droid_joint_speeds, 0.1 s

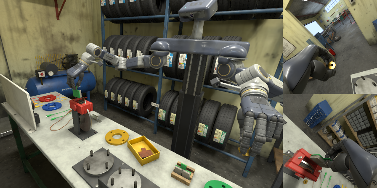R joints 81 80 -68 87 62 -75 0, 500 -520 1108, -2 -25 -97, 100 -6 -1, 0, tips 15 40 124, 24 54 125, 6 54 125, -10 42 56, -22 42 51. L joints 61 76 -74 105 33 -65 50, 604 289 1152, 44 7 -90, -89 -12 -44, 19, tips 15 -30 124, 23 -64 125, 6 -63 125, -10 -43 56, -22 -42 51. Torso joints 644. Base. Camera 983 219 1379, -80 -49 -34, -53 84 5

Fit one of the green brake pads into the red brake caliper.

[0.00, -0.08, -0.06, -0.02, -0.13, 0.06, 0.07, 1.00, 0.000, 0.000, 0.000, 0.000, 0.000, 0.000, 0.000, 0.000, 0.000, 0.000, 0.000, 0.000, 0.000, 0.000, 0.000, 0.00, 0.00, 0.00, 0.00, 0.00, 0.00, 0.00, 0.96, 0.000, 0.000, 0.000, 0.000, 0.000, 0.000, 0.000, 0.000, 0.000, 0.000, 0.000, 0.000, 0.000, 0.000, 0.000, 0.001, 0.000, 0.000, 0.00]
